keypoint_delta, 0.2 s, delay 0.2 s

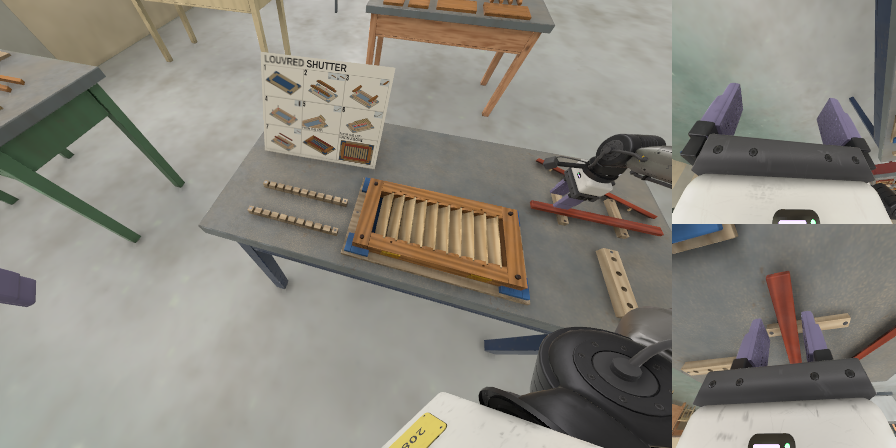R 660 528 395, 0 100 0, 28 0 96, 42. L -457 298 43, 0 100 0, 84 0 55, 94. Base. Head -33 60. Camera 589, 0 87 50, 100 0 0

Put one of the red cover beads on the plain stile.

R568511481499501500499501500 L500500500 B500500500
